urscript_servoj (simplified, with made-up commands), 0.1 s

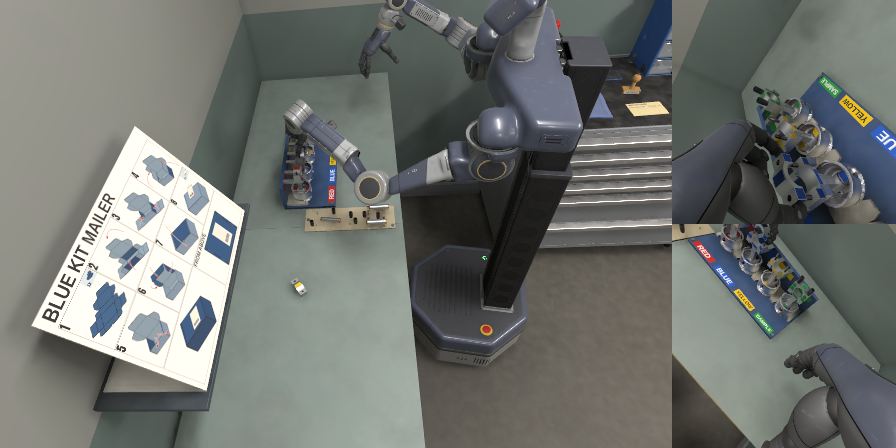R joints 74 81 -56 97 86 -103 -6, 421 -367 242, -23 -11 -97, 87 41 -26, 96, tips 15 -12 123, 21 106 124, 4 106 125, -13 107 122, -28 104 102. L joints 3 71 -44 50 63 -74 -55, 654 -20 153, 26 5 -96, -16 99 1, 35, tips 15 -12 124, 15 -80 125, 7 -45 63, -10 -43 56, -22 -42 51. Torso joints 591. Base. Camera 233 1035 1074, 19 -61 -77, -98 -19 -9
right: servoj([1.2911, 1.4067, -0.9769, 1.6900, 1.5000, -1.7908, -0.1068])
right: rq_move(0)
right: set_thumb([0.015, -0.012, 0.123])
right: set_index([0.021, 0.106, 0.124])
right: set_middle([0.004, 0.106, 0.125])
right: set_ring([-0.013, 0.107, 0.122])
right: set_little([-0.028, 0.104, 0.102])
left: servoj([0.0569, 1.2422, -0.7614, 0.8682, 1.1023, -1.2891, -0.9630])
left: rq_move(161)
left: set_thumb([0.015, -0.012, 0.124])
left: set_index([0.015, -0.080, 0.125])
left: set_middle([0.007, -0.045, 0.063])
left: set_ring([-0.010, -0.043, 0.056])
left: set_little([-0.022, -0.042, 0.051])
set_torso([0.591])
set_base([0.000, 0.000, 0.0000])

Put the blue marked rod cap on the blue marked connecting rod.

left: servoj([0.0550, 1.2329, -0.7625, 0.8638, 1.0992, -1.2790, -0.9690])
left: rq_move(202)
left: set_thumb([0.017, -0.028, 0.122])
left: set_index([0.016, -0.066, 0.124])
left: set_ring([-0.011, -0.042, 0.056])
set_base([0.000, 0.000, -0.0002])
